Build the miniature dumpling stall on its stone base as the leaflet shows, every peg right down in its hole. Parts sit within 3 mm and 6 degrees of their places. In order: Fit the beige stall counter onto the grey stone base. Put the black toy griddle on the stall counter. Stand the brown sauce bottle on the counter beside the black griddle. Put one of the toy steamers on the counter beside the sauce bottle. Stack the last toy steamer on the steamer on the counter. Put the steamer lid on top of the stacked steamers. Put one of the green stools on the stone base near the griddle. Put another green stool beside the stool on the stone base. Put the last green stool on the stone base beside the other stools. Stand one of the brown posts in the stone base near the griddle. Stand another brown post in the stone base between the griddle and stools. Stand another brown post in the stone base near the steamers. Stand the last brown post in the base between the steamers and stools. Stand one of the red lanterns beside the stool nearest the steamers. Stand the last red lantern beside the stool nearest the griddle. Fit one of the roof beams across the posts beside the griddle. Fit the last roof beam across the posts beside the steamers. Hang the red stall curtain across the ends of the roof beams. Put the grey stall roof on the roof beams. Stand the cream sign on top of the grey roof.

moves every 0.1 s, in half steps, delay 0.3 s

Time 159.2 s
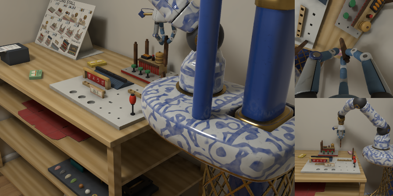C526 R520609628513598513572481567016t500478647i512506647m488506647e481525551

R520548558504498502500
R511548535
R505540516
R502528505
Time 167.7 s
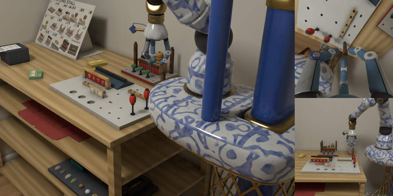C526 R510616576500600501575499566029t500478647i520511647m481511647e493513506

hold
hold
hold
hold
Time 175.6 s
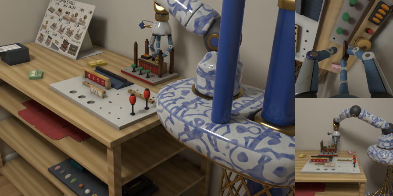C526 R513628637497600500578502563031t500472647i518510647m481510647e496538563

R488442437e488452437
R483466416
R480490404499498497500
R481510402
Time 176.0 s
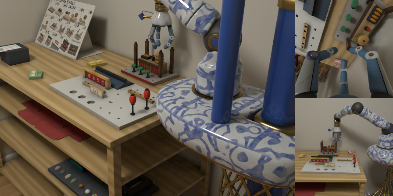C526 R512614631497600500578502563035t500474647i522513647m478513647e495529553

R479522401e482478418
R481526402498498499500e485484420
R481526402e492484421
R480526404499498497500e496484421
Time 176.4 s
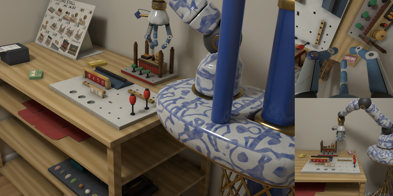C526 R509612613498600501577501564035t500474647i522513647m478513647e492522539

R480526404e499488420
R481526402498498499500e503490420
R482528405498498499500
R482532409
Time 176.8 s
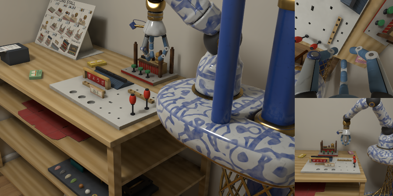C526 R504619589499600501576500565035t500474647i522513647m478513647e490517516

R483536416
R485538429500498500500
R492534455
R496528482498500499500e487514495
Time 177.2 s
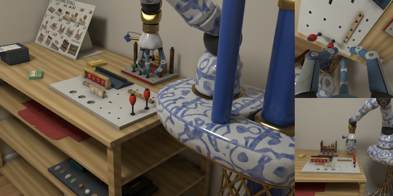C526 R500625569499600501576500565035t500474647i522513647m478513647e492516501

R500516496
hold
R500500500
hold
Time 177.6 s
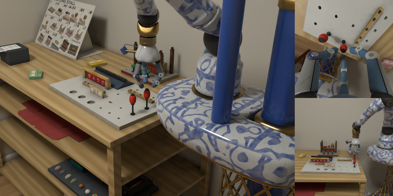C526 R499632561500600501575499566035t500474647i522513647m478513647e491517497

hold
R500508500
R500516500
R500526500
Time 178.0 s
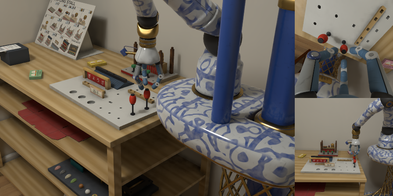C526 R499633560500600501575500566035t500474647i522513647m478513647e491518498

R499532502
R500530500
R500522500
hold
